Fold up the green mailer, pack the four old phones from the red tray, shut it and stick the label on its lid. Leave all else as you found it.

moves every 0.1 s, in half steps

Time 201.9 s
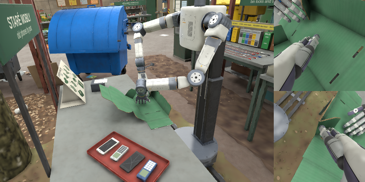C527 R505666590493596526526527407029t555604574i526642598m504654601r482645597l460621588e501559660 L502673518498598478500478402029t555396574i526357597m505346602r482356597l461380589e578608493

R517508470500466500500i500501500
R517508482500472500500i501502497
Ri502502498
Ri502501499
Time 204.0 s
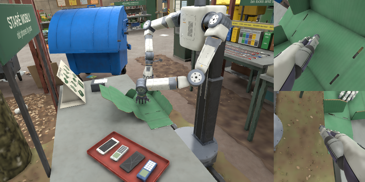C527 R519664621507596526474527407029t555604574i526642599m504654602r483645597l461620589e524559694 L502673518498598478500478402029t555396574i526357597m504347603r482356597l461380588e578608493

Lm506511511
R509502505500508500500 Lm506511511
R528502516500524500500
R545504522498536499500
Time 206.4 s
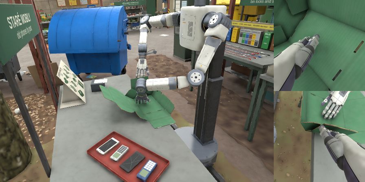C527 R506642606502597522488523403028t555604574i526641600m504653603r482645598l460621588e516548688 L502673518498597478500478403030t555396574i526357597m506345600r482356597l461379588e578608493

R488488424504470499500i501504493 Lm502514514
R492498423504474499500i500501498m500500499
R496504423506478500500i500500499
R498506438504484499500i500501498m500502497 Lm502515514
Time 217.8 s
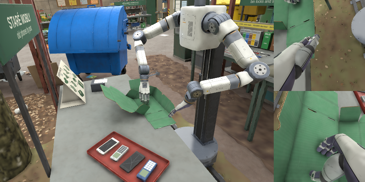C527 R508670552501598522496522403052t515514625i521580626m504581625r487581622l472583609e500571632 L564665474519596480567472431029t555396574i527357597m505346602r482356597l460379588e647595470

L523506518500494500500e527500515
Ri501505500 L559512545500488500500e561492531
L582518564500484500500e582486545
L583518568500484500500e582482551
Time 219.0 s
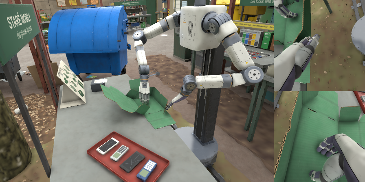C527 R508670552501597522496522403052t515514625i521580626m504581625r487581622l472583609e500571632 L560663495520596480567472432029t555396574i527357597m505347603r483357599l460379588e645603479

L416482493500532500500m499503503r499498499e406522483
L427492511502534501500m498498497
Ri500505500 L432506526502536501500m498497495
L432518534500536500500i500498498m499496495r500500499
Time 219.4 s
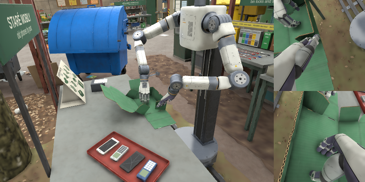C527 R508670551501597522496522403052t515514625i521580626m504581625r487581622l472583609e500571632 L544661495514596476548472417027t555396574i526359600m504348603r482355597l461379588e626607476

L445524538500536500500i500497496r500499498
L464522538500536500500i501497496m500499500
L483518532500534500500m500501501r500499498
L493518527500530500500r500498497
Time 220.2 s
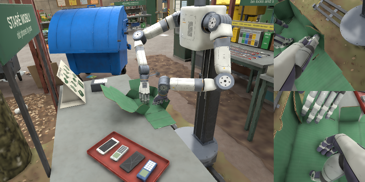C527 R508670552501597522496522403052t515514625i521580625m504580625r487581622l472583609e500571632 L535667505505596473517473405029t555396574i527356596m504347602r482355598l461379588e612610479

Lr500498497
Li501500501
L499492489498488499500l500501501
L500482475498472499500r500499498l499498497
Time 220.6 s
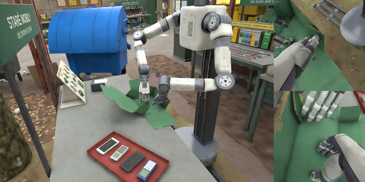C527 R508670552501597522496522403051t515514625i521580625m504580625r487581622l472583609e500571632 L535667505505596473518473405030t555396574i527356596m504347602r483356599l461379588e612610479

L512476464500464500500i501500500r500499498
L530476460500462500500r500498497
L550478451500462500500r500498497e572486486
L563482445500460500500i500499498
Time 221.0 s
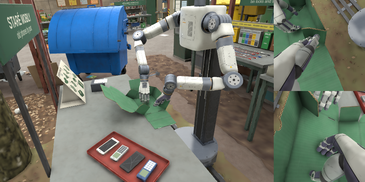C527 R508670552501598522496522403051t515514625i521580625m504580625r487581622l472583609e500571632 L541661496513596475545472415029t555396574i528356596m504347602r483357601l460379588e623607476

Ri500505501 L571494446500460500500l500498497
L574508449500462500500
L574518455500462500500i500499498
L571522459500462500500i500499498
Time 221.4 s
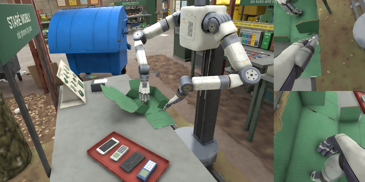C527 R508670552501598522496522403051t515514625i521580626m504580625r487581622l472583609e500571632 L555661487518596480565473429029t555396574i527357598m504347602r483358601l461380588e643601475

L550516470499472497500i500499498
Li500498497
Ri501505500
Li500497497
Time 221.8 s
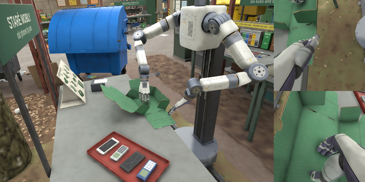C527 R508670552501598522496522403051t515514625i521580626m504580625r487581622l472583609e500571632 L564664482522596483575472441028t555396574i527359600m504347602r483358601l461380588e650598476

L498502499500500500500
Li500497497
L508502501500496500500i500498497
L530502504500482500500e538496524
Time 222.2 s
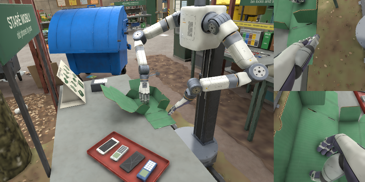C527 R508670552501597522496522403051t515514625i521580625m504580625r487581622l472583609e500571632 L565664482522596483576472441029t555396574i527356597m504347602r483358601l461380588e651598476

L551504505500468500500
L561506506500460500500i500499498
L561512508500460500500i500499498
L551528511501460503500i500499498
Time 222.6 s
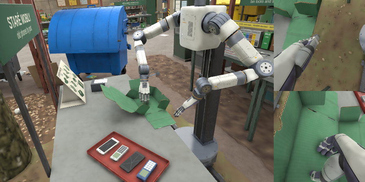C527 R508670552501597522496522403052t515514625i521580625m504580625r487581622l472583609e500571632 L577665484525596490589473463028t555396574i526358599m504347602r483358601l461380588e664596486

L536548512501464504500
L513574513502470507500
L484580509503478509500e487540559
L452548499502488507500
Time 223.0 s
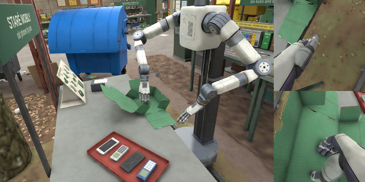C527 R508670552501597522496522403052t515514625i521581625m504580625r487581622l472583609e500571632 L581677487523597496596477482028t555396574i526359600m504347602r483358601l461380588e667601499

L439506488500496506500
L454462480501502511500
L475436479502510513500
L476420477502522507500
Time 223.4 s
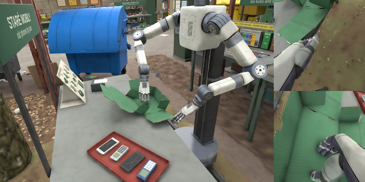C527 R508670552501597522496522403052t515514625i521581625m504580625r487581622l472583609e500571632 L571673483515599497597485483027t555396574i526359600m505348603r483358601l461380588e664602496

Ri500504501 L463418477500532500500
L452418480499538496500e456480418
L447426488497540495500m499498498
L447432501497540495500
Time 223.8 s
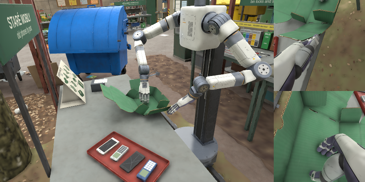C527 R508670551501597522496522403051t515514625i520580626m504580625r487581622l472583609e500571632 L563657479515599492589483458027t555396574i526360601m504347602r483358601l461379588e656598479

Ri501504500 L446440511497538495500i500497497
L445444519497538495500i501497496
Ri502503500 L442450527497538495500i501496495
L442458535497538495500m500501501
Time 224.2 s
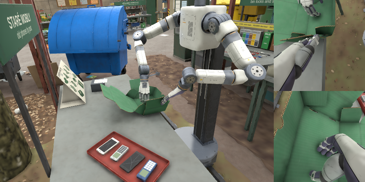C527 R508670551501597522496522403052t515514625i520581625m504580625r487581622l472583609e500571632 L551645483516598485573479436029t555396574i526358599m504346601r483358601l461379588e640596468

L440468545496538494500i501498496
L444482555495532496500i501498496
L449494559497526497500i500497496
L454502561497522497500i500499500m500499499e428530526
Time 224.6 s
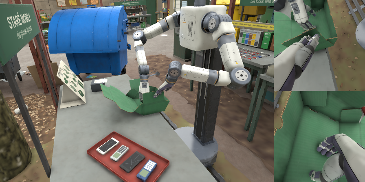C527 R508670551501597522496522403052t515514625i521581625m504580625r487581622l472583609e500571632 L540640493515597478555474421029t555396574i527356595m504348603r483358601l461379588e621600467

L460504556497520497500i499501502m500498498
L476504534
Ri501502501 L496502499m501497496
L516496453m501497496
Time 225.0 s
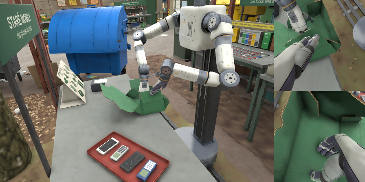C527 R508670552501598522496522403052t515514625i521581625m504580625r487581622l472583609e500571632 L534641500514596475547472417029t555396574i526357597m504348604r483358601l461379588e613603471

L527494419
Ri501502501 L533502403
L530514405
L529528406
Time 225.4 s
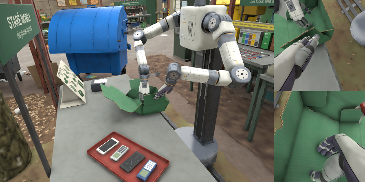C527 R508670551501598522496522403051t515514625i521580626m504580625r487581622l472583609e500571632 L541641481514596476548472416030t555396574i526357597m505346600r483358601l461379588e623596463

L530536411m500500501e538480487
L530532411m500501501
L531518409
L529490408m499501501
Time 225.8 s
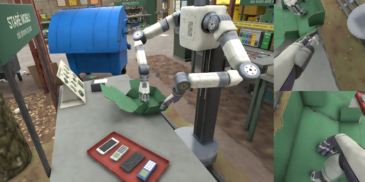C527 R508670551501598522496522403052t515514625i521581626m504580625r487581622l472583609e500571632 L548647462514596476548472416029t555396574i526357597m505347602r483358601l461379588e630591460

L525474420
L513480454
Ri501502500
hold
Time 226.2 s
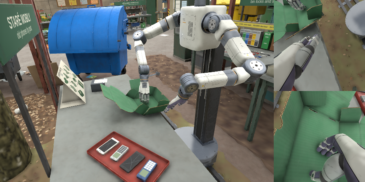C527 R508670551501598522496522403052t515514625i521580626m504580625r487581622l472583609e500571632 L552644451514596476548472417029t555396574i526357597m504346602r483358601l461379588e632586457

hold
hold
Lr499497497l500501500
Lt506504502i500502503m500501501
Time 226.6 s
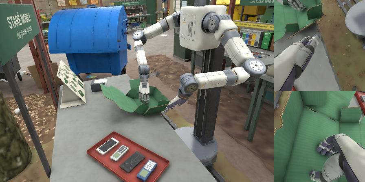C527 R508670551501598522496522403052t515514625i521581625m504580625r487581622l472583609e500571632 L552644452514596476547472417029t555396574i526357597m504346602r483357601l461380588e632586457

Lt521524515i498511512m500509509r500501500
Lt520553533i496525521m500522516r502509509l502500500
Lt494580545i495533523m500534519r504524518l505505505
Ri501501501 Lt448591537m500532514r504524516l508509508
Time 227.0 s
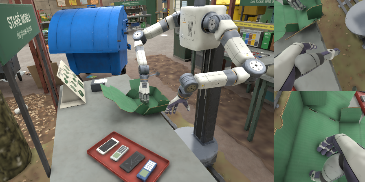C527 R508670551501598522496522403052t515514625i521581625m504580625r487581622l472583609e500571632 L552644452514596476547472417064t570458614i522384620m504375620r485372613l465385594e632586457

Lt443568518i498515507m500522508r503525513l508511509
Lt462537503m500514503r502516506
Lt487516497l503505503
Lt492506498
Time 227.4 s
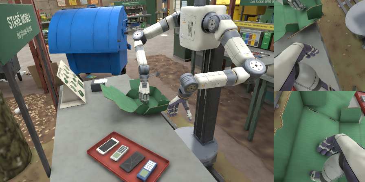C527 R508670551501598522496522403051t515514625i521580626m504580625r487581622l472583609e500571632 L552644452514596476548472417096t521511624i521394624m504393625r488392621l471396602e632586457

Ll502502501
L498500499t495497501i500503501m500503500r500503500l501501501
L483482518505502504500t498487501i500517501m500512500r500513500l500508505
L462458544513504506500t500488501i500517501m500512500r500513500
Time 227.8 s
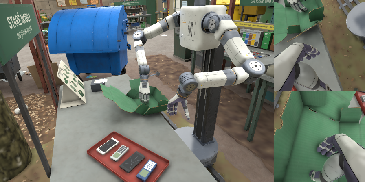C527 R508670551501598522496522403051t515514625i521580626m504580625r487581622l472583609e500571632 L550642453513596477547474416096t515509624i521400625m504398625r488397621l472398603e631586457

L443448561519506506500t500488500i500513500m500512500r500512500
L433454566520508504500t500493500i500512500m500512500r500513500l501509503
L423470567522510499500i500513500m500512500r500513500l501509503
L414488568523514493500t500497498i500513500m500512500r500512500l500509502
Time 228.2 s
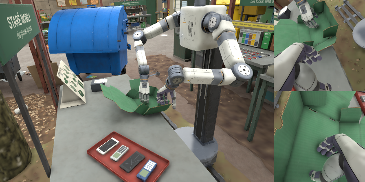C527 R508670551501598522496522403052t515514625i521580626m504580625r487581622l472583609e500571632 L537633467509599490543487411065t515496625i521419625m504414625r488415621l473410608e619591459

L407500568524518491500t500490500i500505500m500512500r500512500l500514501
L407504570523520489500t500488500i500504500m500510500r500505500l500512500
L409504571523518489500t500488500i500503500m500505500r500505500l500509500
L412504574523518489500t500494500i501500500m500501500r500503500
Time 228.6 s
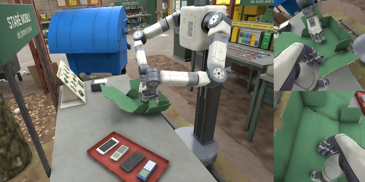C527 R508670551501598522496522403051t515514625i521580626m504580625r487581622l472583609e500571632 L518633482516598506530501405043t515485624i521427625m504426625r488424621l473424609e593595466

L414506574523518489500t500494499i500505499m500503499
L415512577523518489500t500496500i500501500m500502500
Ri502502500 L433538566516514491500t500496500
L459572554508508496500t501487498i500505499m500503499
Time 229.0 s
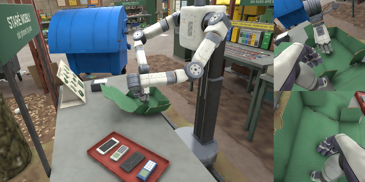C527 R508670551501598522496522403052t515514625i521581625m504580625r487581622l472583609e500571632 L500639500527595519518514403035t515479624i521429625m504428625r488427621l472425610e568592479

L487586533503502499500t500498500i500501500m500501500
L506580521t500502500i500499500m500499500
L514570513i500496501
Ri501501501 L519568513
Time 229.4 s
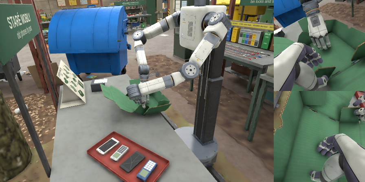C527 R508670551501597522496522403052t515514625i522581625m504580625r487581622l472583609e500571632 L501653504527594519517515403034t515477624i521429625m504428625r488427621l472425610e565594486

L514548509
Ri500501501 L505522504
hold
Lt500498500i500502500m500502500r500502500l500501500
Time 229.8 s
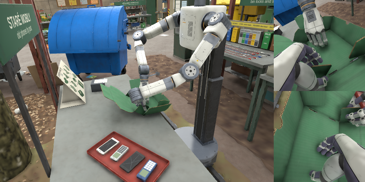C527 R508670551501598522496522403051t515514625i521580625m504580625r487581622l472583609e500571632 L503659505527594519517515403035t515478624i521428625m504428625r488427621l472425610e565596487

Lt500496500i500505500m500504500r500505500l500504500
Lm500504500
Lt500496500i500505500m500504500r500505500l500504500
Li500505500m500504500r500505500l500505500
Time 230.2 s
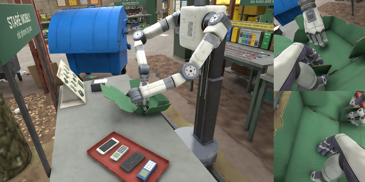C527 R508670551501598522496522403051t515514625i521580625m504580625r487581622l472583609e500571632 L503659505527594519517515403026t515474624i521434625m504433625r488433621l472430610e566596487

Lt500497500i500505500m500504500l500505500
Lt500497500i500505500m500504500r500504500l500506500
Lt500497500i500505500m500504500r500505500l500506500
Lt500497500i500505500m500504500l500506500
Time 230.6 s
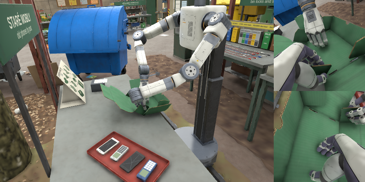C527 R508670551501598522496522403051t515514625i521580625m504580625r487581622l472583609e500571632 L503659505527594519517515403017t515471624i521440625m504438625r488439621l472437610e566596487

Lt500501500i500505500m500505500r500505500l500506500
Li500505500m500505500r500505500l501506500
Li500506500m500505500r500505500l501506500
Li500506500m500505500r500505500l500505500
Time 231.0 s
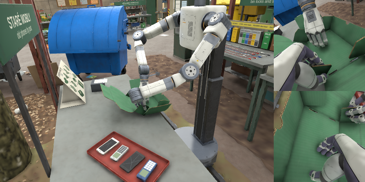C527 R508670551501598522496522403051t515514625i521580625m504580625r487581622l472583609e500571632 L503659505527594519517515403012t515472624i521446626m504444625r488445622l473445610e566596487

Ri501502500 Lm500505500r500505500
Lm500505500
Lt500494499i500504498m500500499
Lt500498501i500501500m500501500
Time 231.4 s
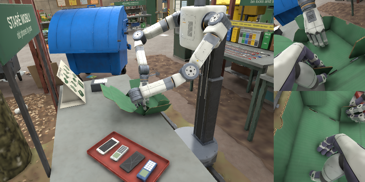C527 R508670551501597522496522403052t515514625i521581625m504580625r487581622l472583609e500571632 L503659505527594519517515403005t515470624i521451625m504448625r488449622l472447610e566596487

Ri502501501 Lt500494500m500501500
Lt500495501
Lt500493500
Lt500496500
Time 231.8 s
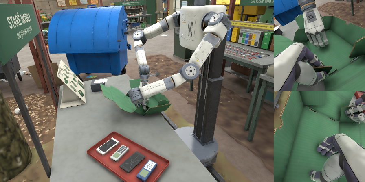C527 R508670551501598522496522403051t515514625i521580625m504580625r487581622l472583609e500571632 L503659505527594519517515403001t515466625i521450626m504449625r488449622l472447610e566596487

L506504502497500509500t500490497i499507497m500502499r500504500l501504500
L519506506490500522500t501482493i499513495m500504498
Ri501501500 L528510510486500529500t502475489i498516493m500506497
L530512512485498531500t503475489r500503498
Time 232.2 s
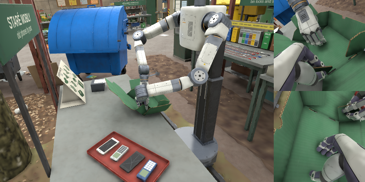C527 R508670551501597522496522403051t515514625i522580625m504580625r487581622l472583609e500571632 L506661506511599512516510402000t516464624i523452625m504451624r488452622l473451610e577602484

R506484500502506501500 L528514511487498532500t503474489i497515493m500505498r500504498
R511442487500516500500i500501501e491476508 L525516513487498532500
R515402473496524501500e487466513 L524520510487498532500t502474489r501503499
R520392471493532502500i499499500e490472518 L525524508487498532500
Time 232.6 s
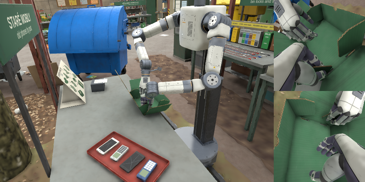C527 R510659549503598520486521403052t515514625i522581626m504580625r487581622l472583609e499568634 L510663508490599503515504401000t516464624i521451625m504452624r487453621l473451610e595608481

R524402460492536504500e495488503 L523530506488498530500
R526412441492538504500e499498472 L517534506489496528500
R526424422493538502500e500500443 L509530503491498520500
R527436414493536502500
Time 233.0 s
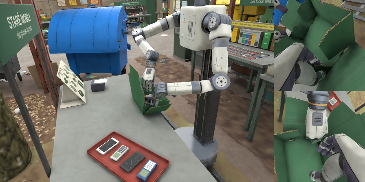C527 R517638535506599512457514411051t515514625i521580625m504580625r487581622l472583609e498566630 L513668510470595494517499401000t515463624i521451625m504452624r488453621l473451610e607611482

R510452413493530502500 L499510496
R489466420495522503500
R465480440497514501500
R451492463
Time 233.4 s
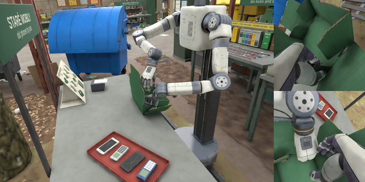C527 R514631520506599509444511418051t515514625i521580625m504580625r487581622l472583609e500567616 L513668510470595494516499401000t515463624i521451625m503451624r488453621l473451610e608611482

R443500476e498486487
R439502480e498486489
R440500478e498486489
R442500478
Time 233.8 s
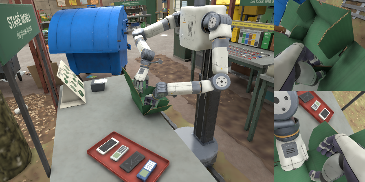C527 R503631516506599509444511418051t515514625i521580625m504580625r488581622l473582609e500564613 L513667510469595494517499401000t515463624i521451625m503452624r488452622l473451610e608611482

R455500483
hold
R515502511
R549502529
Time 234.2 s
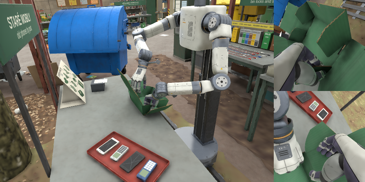C527 R501631516506599508444510418051t515514625i521580625m504580625r488580622l473582609e500564612 L513667510470595494517499401000t515463624i521451625m503451624r488452622l473451610e608611482

R569504540r500502500l499501500
R576504543
R580512544503502499500e502514520
R585522543503504497500r500499500e504518514
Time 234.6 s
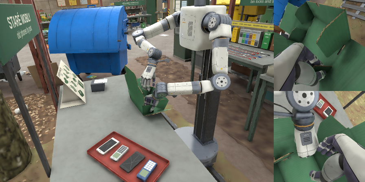C527 R517633525506599509443510418051t515514625i521580625m504580625r488582622l472583609e499567618 L513667510470595494517499401000t515463624i521451625m503451624r488453622l473451610e608611482

R585528543504504495500r500499500
R586528546506504496500
R585526548505506497500
R586526546505506497500e516534501
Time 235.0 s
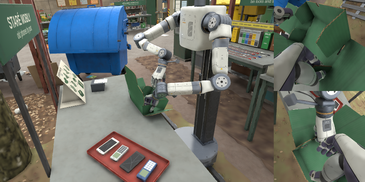C527 R536638536509599511440514421051t515514625i521580625m504580625r488581622l472583609e502574620 L513667510470595494517499401000t515463624i521451625m503451624r488453621l473451610e608611482

R586528546503504497500e518534498
R584528545503504497500e522540497
R584530545506506496500e527546494
R583534543506506496500e530546491
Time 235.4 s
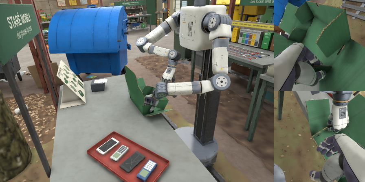C527 R554644546511598514438518424051t515514625i521580625m504580625r488581622l472583609e507582620 L513667510470595494517499401000t515463624i521451625m503451624r488453621l473451610e608611482

R560554529
R528580510
R504598495e527536503
R493600489e526530498
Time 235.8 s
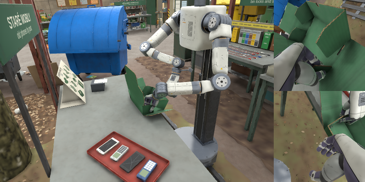C527 R560659548512598514437519425051t515514625i521580625m504580625r488581622l472583609e513592620 L513667510470595494517499401000t515463624i521451625m503451624r488453621l473451610e608611482

R492570491e518520498
R497532497
hold
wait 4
R501498498 Lt502475490i498517492m501506497
